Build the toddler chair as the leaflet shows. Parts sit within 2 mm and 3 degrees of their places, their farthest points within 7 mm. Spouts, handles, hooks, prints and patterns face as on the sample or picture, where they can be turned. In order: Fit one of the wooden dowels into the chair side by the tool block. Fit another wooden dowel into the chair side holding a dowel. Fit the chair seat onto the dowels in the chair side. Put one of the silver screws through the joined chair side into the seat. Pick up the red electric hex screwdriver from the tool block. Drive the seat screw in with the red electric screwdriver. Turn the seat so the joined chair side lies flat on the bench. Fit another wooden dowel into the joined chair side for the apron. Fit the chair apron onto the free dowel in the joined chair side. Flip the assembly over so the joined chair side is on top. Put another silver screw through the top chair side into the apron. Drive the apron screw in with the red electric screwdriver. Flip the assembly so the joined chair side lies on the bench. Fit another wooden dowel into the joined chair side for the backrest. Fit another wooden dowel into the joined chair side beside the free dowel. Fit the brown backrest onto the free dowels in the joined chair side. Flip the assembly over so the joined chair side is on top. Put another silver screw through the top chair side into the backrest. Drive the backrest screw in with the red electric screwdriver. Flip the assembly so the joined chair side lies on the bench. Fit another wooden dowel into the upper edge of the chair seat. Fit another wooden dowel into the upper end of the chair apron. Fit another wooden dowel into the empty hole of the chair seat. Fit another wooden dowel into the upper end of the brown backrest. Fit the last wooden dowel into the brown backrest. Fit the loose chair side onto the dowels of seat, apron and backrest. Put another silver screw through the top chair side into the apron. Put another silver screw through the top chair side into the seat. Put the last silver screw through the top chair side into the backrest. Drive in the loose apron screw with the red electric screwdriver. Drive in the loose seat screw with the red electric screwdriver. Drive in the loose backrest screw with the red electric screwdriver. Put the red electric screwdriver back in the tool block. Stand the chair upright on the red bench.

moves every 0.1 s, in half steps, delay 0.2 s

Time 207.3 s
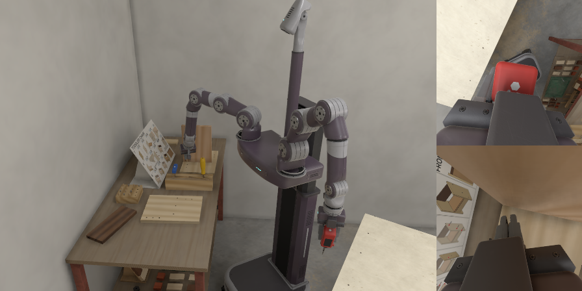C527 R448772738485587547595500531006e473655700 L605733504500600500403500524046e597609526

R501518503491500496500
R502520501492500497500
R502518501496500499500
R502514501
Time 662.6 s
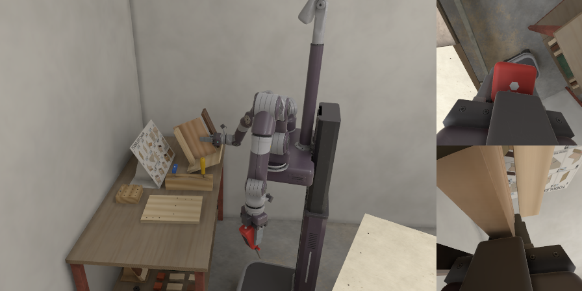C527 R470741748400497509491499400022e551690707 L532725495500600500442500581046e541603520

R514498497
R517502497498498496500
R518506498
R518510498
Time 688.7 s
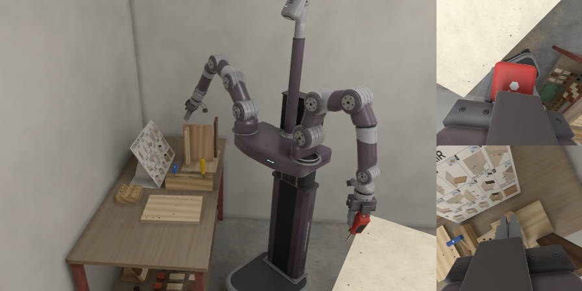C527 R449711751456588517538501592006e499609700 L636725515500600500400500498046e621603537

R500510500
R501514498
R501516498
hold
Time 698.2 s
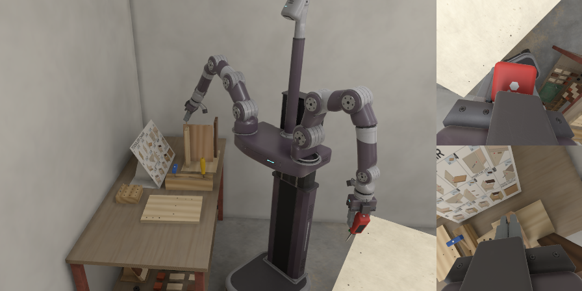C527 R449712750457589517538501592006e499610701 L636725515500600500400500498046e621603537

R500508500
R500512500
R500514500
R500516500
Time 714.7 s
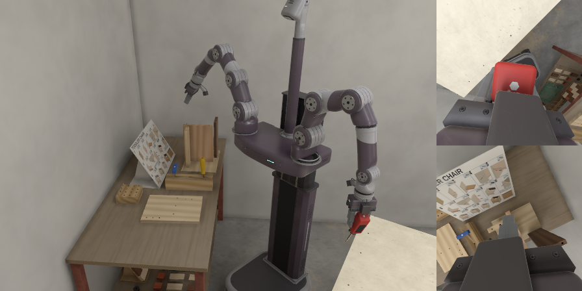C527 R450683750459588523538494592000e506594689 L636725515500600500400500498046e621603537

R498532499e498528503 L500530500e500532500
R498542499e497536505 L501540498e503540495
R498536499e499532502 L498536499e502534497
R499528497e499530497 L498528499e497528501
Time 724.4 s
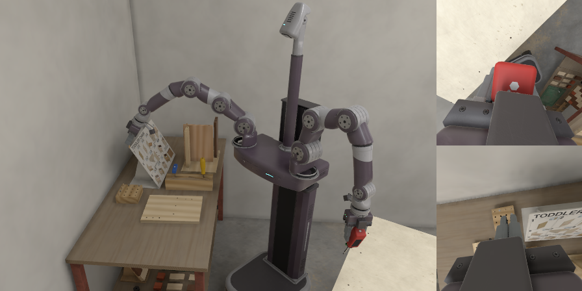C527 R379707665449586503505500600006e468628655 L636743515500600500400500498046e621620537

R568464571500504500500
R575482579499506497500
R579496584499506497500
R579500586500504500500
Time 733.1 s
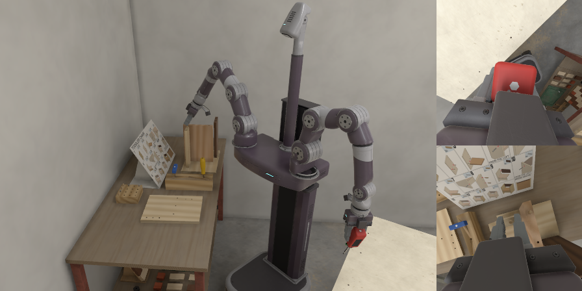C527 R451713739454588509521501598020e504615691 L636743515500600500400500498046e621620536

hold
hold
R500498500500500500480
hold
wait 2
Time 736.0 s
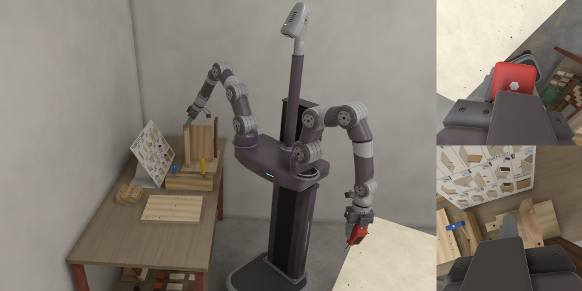C527 R451716739453588509521501598000e504617693 L637738515500600500400500498046e619617539

R503410495 L503482495502500501500
R502402497 L502494497
R501408498
R500422500
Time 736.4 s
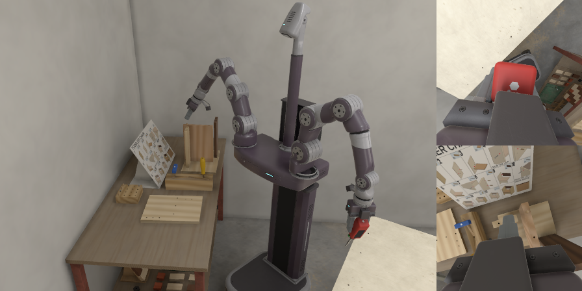C527 R451705739454588509521501598000e508610687 L636731515500600500400500498046e617613543

R498444499
R497466501
R497484501
hold
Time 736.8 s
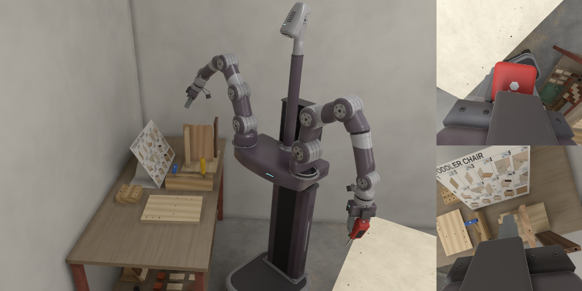C527 R451685739454588510521501598000e511604681 L637731515500600500400500498046e617613542

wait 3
L498498499
L497498498
R501500498501500498500
hold
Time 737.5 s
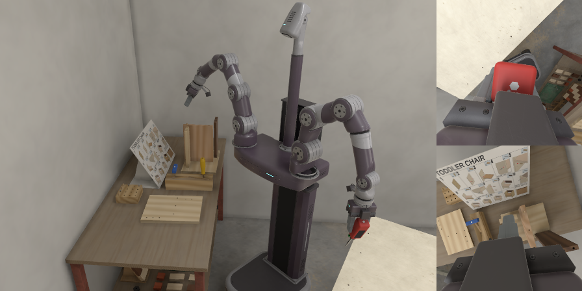C527 R451683739454588509521501598000e512604681 L637731515500600500400500498046e617613542

R498498499
hold
R500504500 L500502500
R500518500e499516502 L500516500e499518502
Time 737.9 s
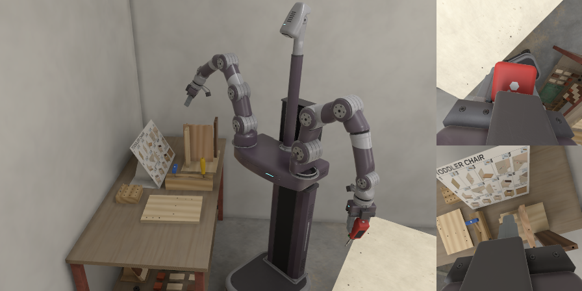C527 R451683739454588510521500598000e511604680 L636731514500600500400500498046e617613542

R498534499e499530502 L498532499e499534502
R498544499e498538503 L498542499e501540498
R498540499e498536503 L498538499e502538497
R501536498e499534502 L500532500e500532500
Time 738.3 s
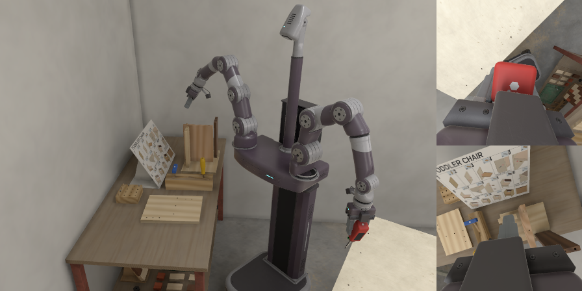C527 R451686739454588510521500598000e511607681 L636734515500600500400500498046e617617542

R501530498e500532500 L501528498e499530502
R500526500e501532498 L501526498e498528503
R498514499e502526497 L498514499e494520508
hold
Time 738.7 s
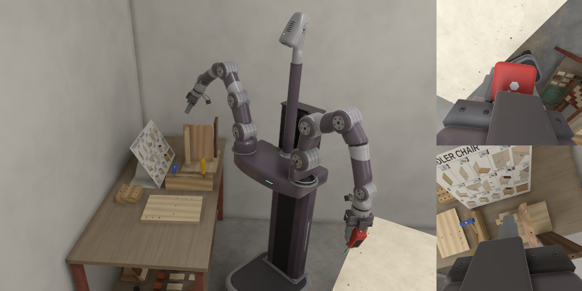C527 R451696739454588510521500598000e511615681 L636743514500600500400500498046e617625541

hold
hold
hold
R496492495
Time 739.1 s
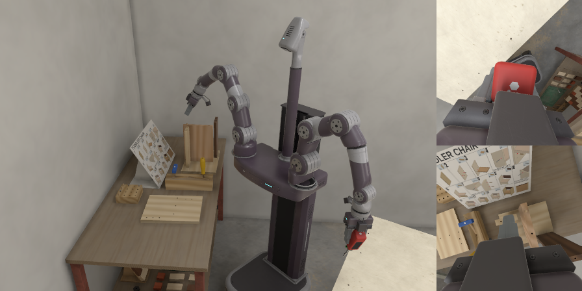C527 R451697739454588510521500598000e511618680 L636745514500600500400500498046e616627542

R488484489
R473474475500498500500
R457470460499498502521
R440470446499496502500
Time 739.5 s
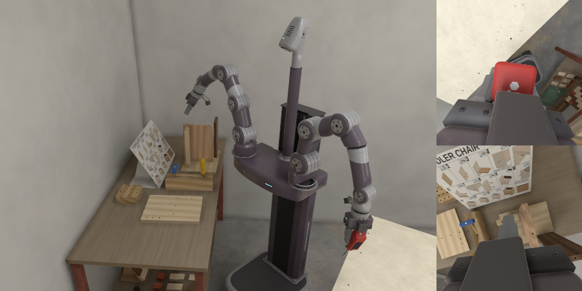C527 R450696738454588510521500598000e511617680 L636745515500600500400500498046e617627542

R429472434500496500500
R422478426500496500500
R418484424499496502500
R418492424499494502500
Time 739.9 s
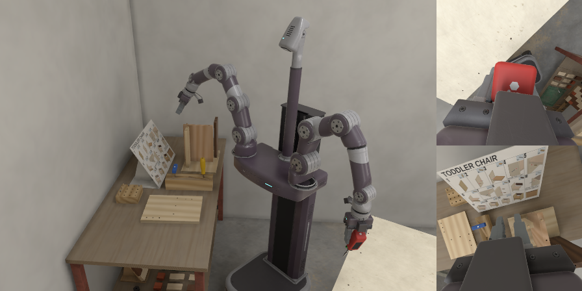C527 R438690727454588509519500598021e508616674 L636745514500600500400500498046e617627542

R418496424501494503500
R417500423
R417500423499496502500
R417500423499494502500
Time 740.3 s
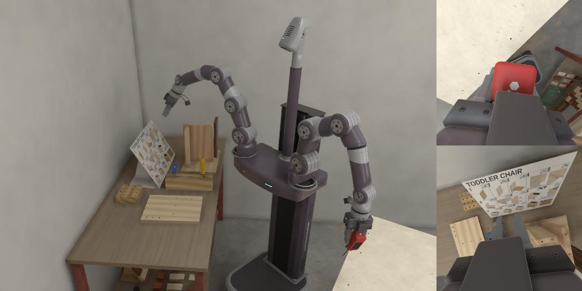C527 R420687710453588507515500599021e501616668 L636745514500600500400500498046e617627542

R417500423499494502500
R417500423499494502500
R418500424501494503500
R418504424
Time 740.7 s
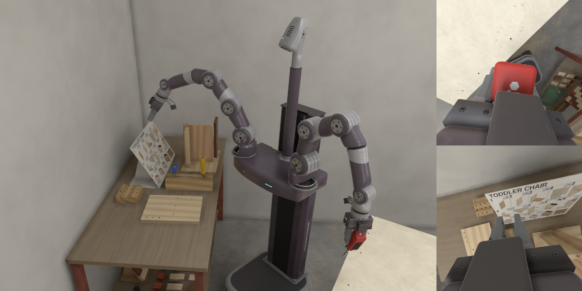C527 R402687693453588506512500599021e491621664 L636746514500600500400500498046e617627542

R421508428498496503500
R427522432498494503500
R434540440
R445564449501496503500
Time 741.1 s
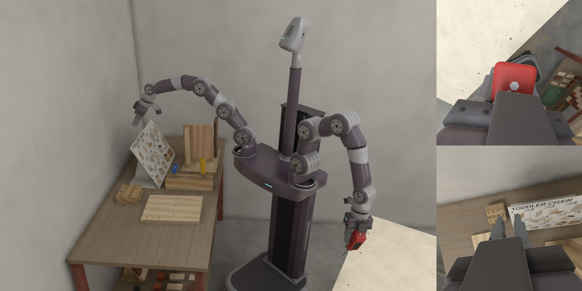C527 R384688677452588504509500600021e479629659 L636746514500600500400500498046e617627542

R451582458
R458592462
R462598467499498502500
R467602471
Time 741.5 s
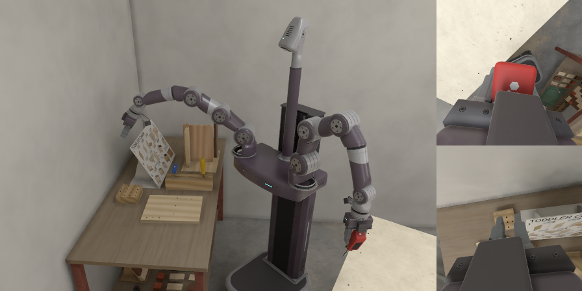C527 R371701665451587503506500600021e467641655 L636746514500600500400500498046e617627542

R472604477499498502500
R481608482
R488610489501498503500
R495610497
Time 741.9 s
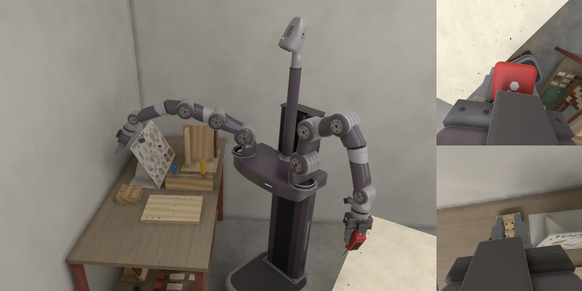C527 R364723658451587502505501600021e459656652 L636745514500600500400500498046e617627542

R500610500
R501600503
R502584504
R502560504
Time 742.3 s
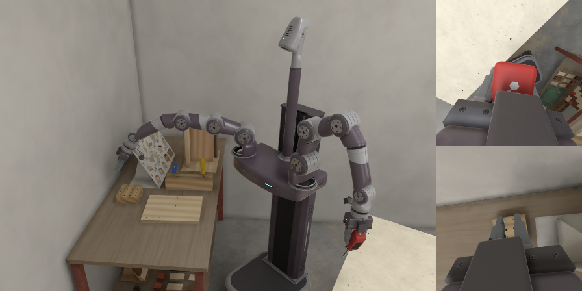C527 R362747656450587502504500600021e455671651 L636746514500600500400500498046e617627542

R502538504
R503516502
R502504501
hold
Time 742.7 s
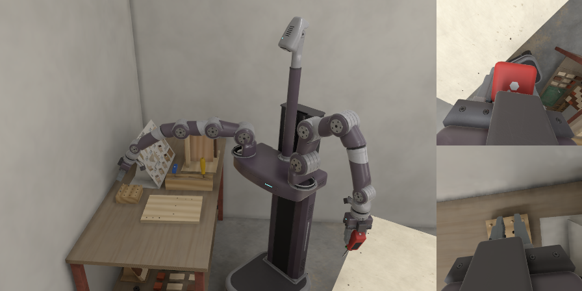C527 R362761656450587502504500600021e453682651 L636745514500600500400500498046e617627542

hold
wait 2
R503496502
R505496503
hold
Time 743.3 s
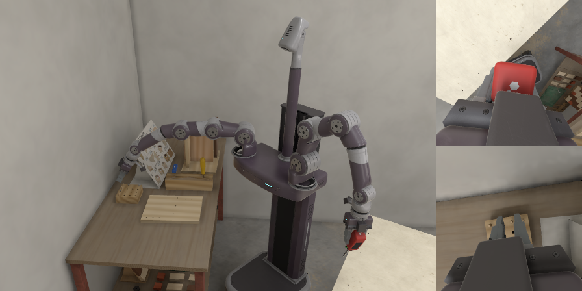C527 R362762656450587502504500600021e453683651 L636746514500600500400500498046e617627542

hold
hold
R500504500
R500512500
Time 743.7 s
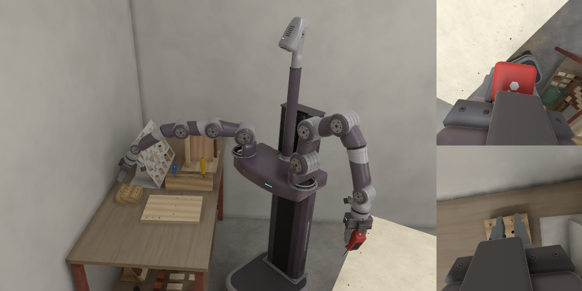C527 R362761656450587502504500600021e453682652 L636746514500600500400500498046e617627542

R500522500
R498530499
R498534499
R500534500500500500500
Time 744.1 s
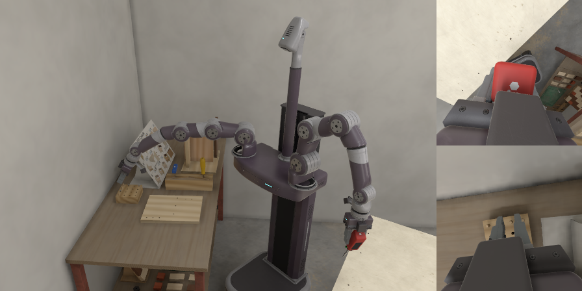C527 R362764656450587502504500600021e453685652 L636746514500600500400500498046e617627542

R500528500
R500520500
R502512501
R502506501
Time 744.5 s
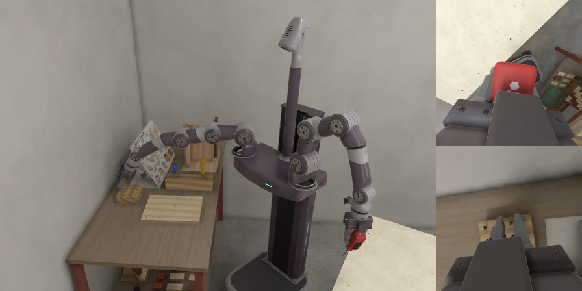C527 R361772656450587502504500600021e453694651 L636745514500600500400500498046e617627542

R502502501
R502500501
hold
hold
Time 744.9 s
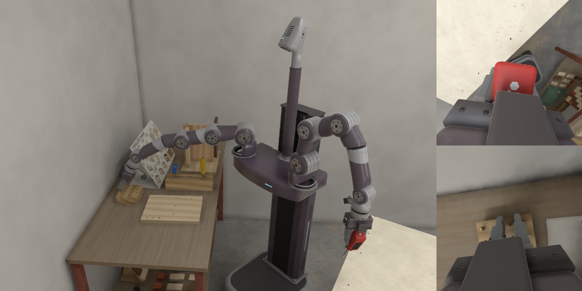C527 R361774656450587502504500600021e454697651 L636746514500600500400500498046e617627542

R502498501500500500479
hold
hold
hold
hold
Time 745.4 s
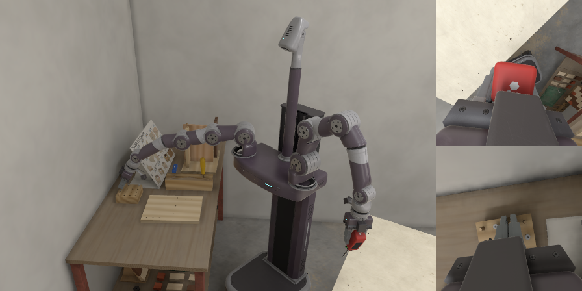C527 R361774656450587502504500600006e454697651 L636746514500600500400500498046e617627542

hold
R500492500
R500482500
R502464501
R502444501
R502424501
R502406501
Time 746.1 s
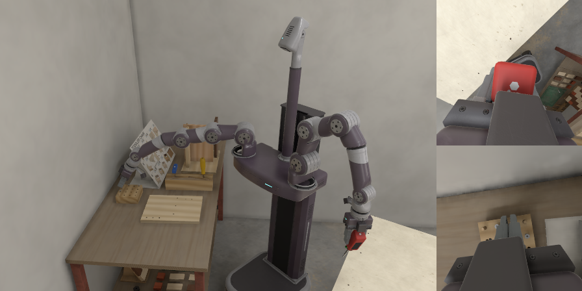C527 R361772656450587502504500600006e453693651 L636746514500600500400500498046e617627542

R503392502
R508388503
R510388507501502498500
R516390513501504498500
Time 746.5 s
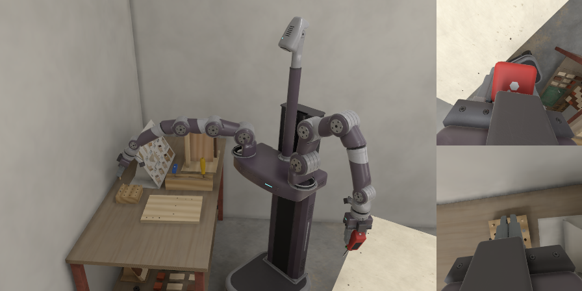C527 R361751656450586502504500600006e454675651 L636746514500600500400500498046e617627542

R527394520501504498500
R537400527498506499500
R546402535498508499500
R553406540501508498500
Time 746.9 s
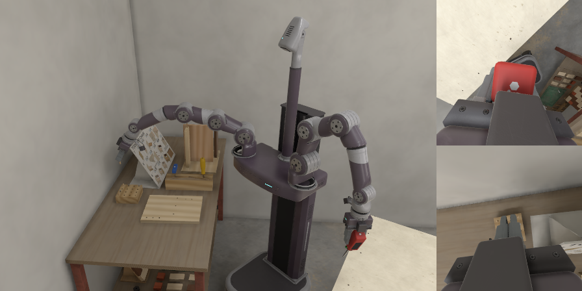C527 R365728658450587503506500600006e459657652 L636746514500600500400500498046e617627542

R557412545501508498500
R558418546499510497500
R565434550499512497500
R573452556501512498500
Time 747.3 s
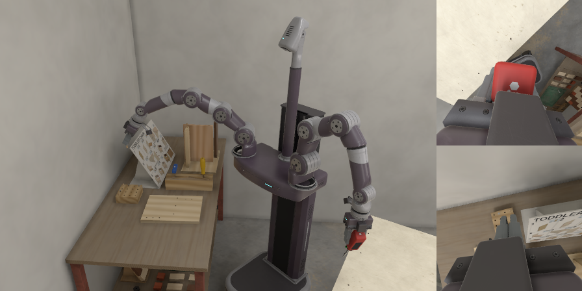C527 R374710665450586506511500599006e470638655 L636746514500600500400500498046e617627542

R582472564501514498500
R587486568501514498500
R591496570501514498500
R592500571499516497500
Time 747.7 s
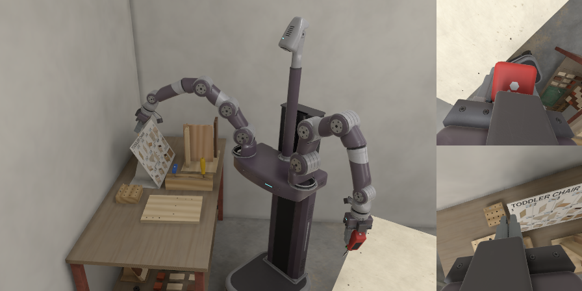C527 R391697678451586510521500598006e483626658 L636746514500600500400500498046e617627542

R592500571499516497500
R591500573501516498500
R589500571501516498500
R592500571499516497500
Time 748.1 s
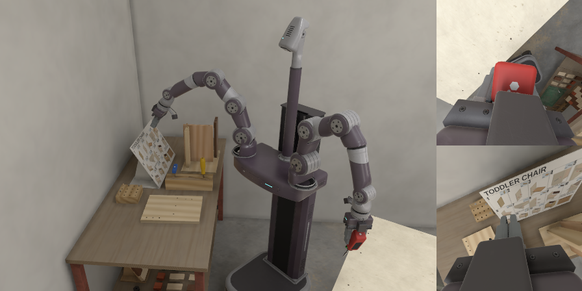C527 R411696693452587516532500595006e497618661 L636746514500600500400500498046e617627542

R592500571499516497500
R592502571501514498500
R592502571501514498500
R592500571501516498500
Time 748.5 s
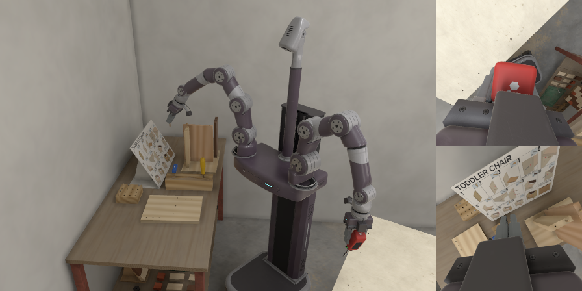C527 R431696708455587521542501591006e508614663 L636746514500600500400500498046e617627542

R591502570501516498500
R589504571501516498500
R589508571499516497500
R591514570499516497500
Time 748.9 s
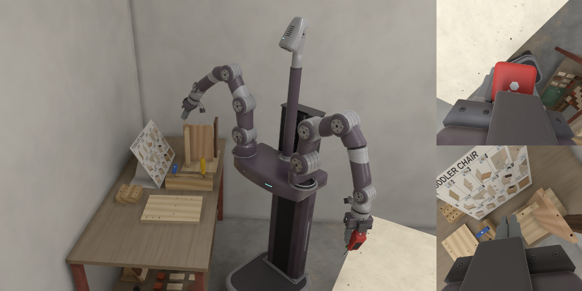C527 R451696723457586526552500586006e517612664 L636746514500600500400500498046e617627542

R589520569501516498500
R586524566501514498500
R573528556501512498500
R555528544501510498500
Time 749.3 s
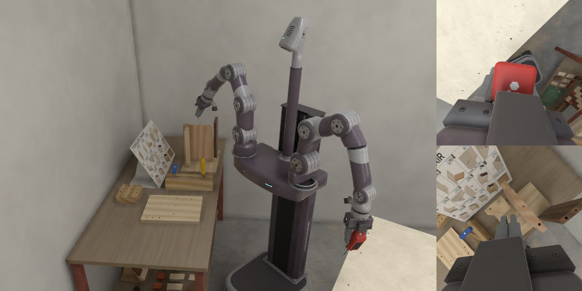C527 R470699738460587530561501579006e521613668 L636746514500600500400500498046e617627542

R534526528501506498500
R517520514501504498500
R506512506
hold
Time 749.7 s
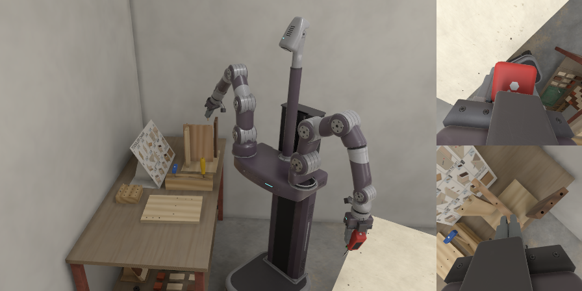C527 R483705747463587533566500575006e523616674 L636746515500600500400500498046e617627542

hold
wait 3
R497500498
hold
R496500499
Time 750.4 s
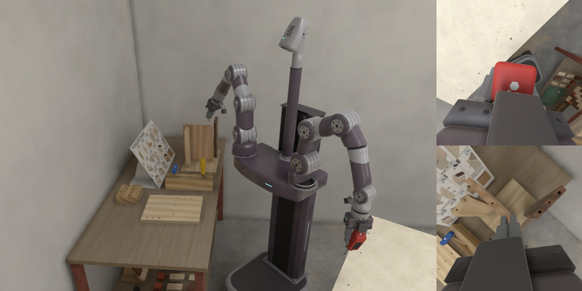C527 R484706748464587533567500574006e523616675 L636746514500600500400500498046e617627542

hold
hold
R500504500
R500510500
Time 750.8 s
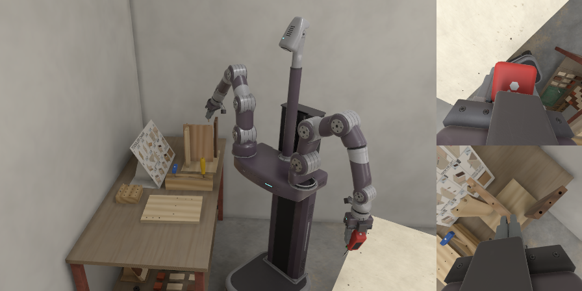C527 R483706748464587533567500574006e523616675 L636746514500600500400500498046e617627542

R499516502
R499520502
R499518502498500499500
R499512502
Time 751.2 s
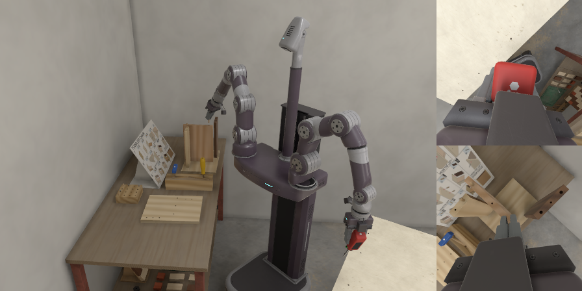C527 R484708748464587533567500574006e523617677 L636746514500600500400500498046e617627542

R498506499
hold
hold
hold
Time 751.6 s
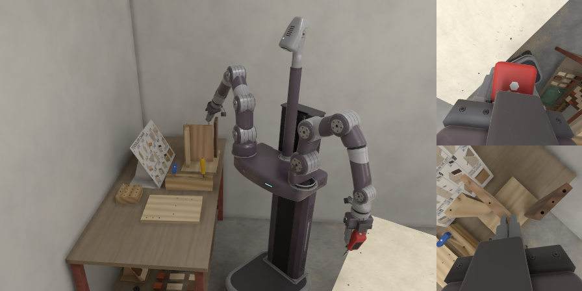C527 R484711748464587533567500574006e522618678 L636745514500600500400500498046e617627542

R498502499
R500504500
R500506500
R498508499
